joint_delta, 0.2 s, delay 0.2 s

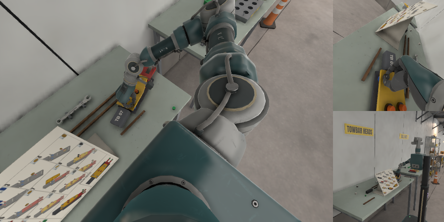R joints 73 62 -103 113 -80 39 130, 400 -123 64, -1 0 -100, 5 100 0, 5, tips 15 33 124, 16 61 125, 6 45 63, -10 43 56, -22 42 51. Torso joints 793. Base. Head -49 69. Camera 90 -47 638, 23 -27 -93, -76 -65 0

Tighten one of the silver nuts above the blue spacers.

R519499475499510490494495t502509497i501491497m500500500r500500500l500500500 T499 B500500500 E500500
